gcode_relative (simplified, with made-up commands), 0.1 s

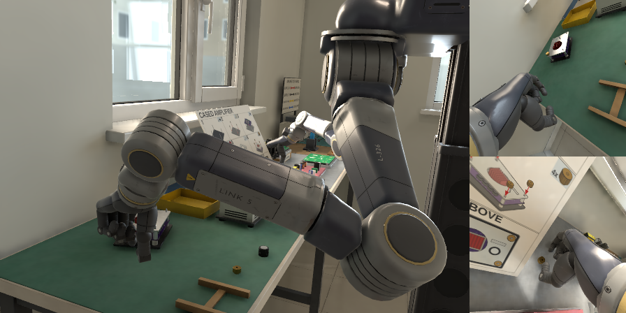R 484 -656 21, 9 -3 -100, 97 -24 10, 14, tips 17 27 106, 17 68 107, 6 44 74, -10 40 66, -21 39 59. L 369 407 98, 6 -3 -100, -82 57 -7, 14, tips 17 -27 106, 17 -68 108, 6 -44 74, -10 -40 66, -21 -39 60. Base. Camera 6 882 386, 38 -90 -21, -92 -40 5

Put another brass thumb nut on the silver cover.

T1 G91 G1 X0.0 Y0.0 Z0.0 A0.0 B0.0 C0.0 S14.3
T2 G91 G1 X0.0 Y0.0 Z0.0 A0.0 B0.0 C0.0 S14.4
